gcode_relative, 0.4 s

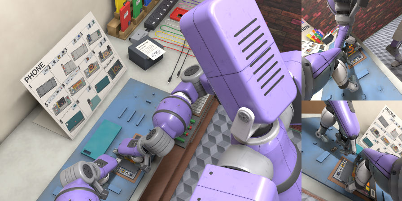R 411 29 29, 0 0 -100, 100 1 0, 26, tips 16 19 106, 16 75 108, 6 44 74, -10 40 66. L 431 121 51, 0 0 -100, 0 100 0, 25, tips 16 -19 106, 16 -74 107, 6 -43 74, -10 -40 66. Base. Camera 86 478 1057, 30 -55 -78, -88 -47 0

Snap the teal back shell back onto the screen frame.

T1 G91 G1 X0.1 Y5.8 Z-9.8 A0.0 B0.0 C0.0 S25.9
T2 G91 G1 X1.1 Y5.7 Z1.4 A0.1 B-0.2 C0.2 S24.5
